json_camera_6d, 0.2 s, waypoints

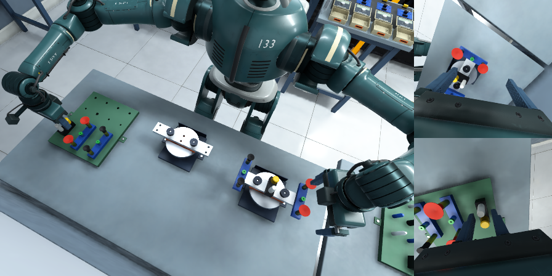R -521 -52 780, -6 44 89, -90 -41 14, 37. L 279 169 540, -5 45 89, -11 88 -45, 110. Base. Camera 757, 6 -46 -89
{"right": {"position": [-0.521, -0.052, 0.780], "rotation": [-0.430, 0.797, -0.425, -0.901, -0.409, 0.144], "gripper": 0.037}, "left": {"position": [0.279, 0.169, 0.540], "rotation": [0.993, 0.117, -0.007, -0.108, 0.884, -0.455], "gripper": 0.110}, "base": [0.000, 0.000, 0.000]}

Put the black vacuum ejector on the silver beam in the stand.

{"right": {"position": [-0.522, -0.046, 0.793], "rotation": [-0.429, 0.797, -0.424, -0.901, -0.409, 0.144], "gripper": 0.037}, "left": {"position": [0.279, 0.170, 0.540], "rotation": [0.993, 0.117, -0.007, -0.108, 0.884, -0.454], "gripper": 0.110}, "base": [0.000, 0.000, 0.000]}
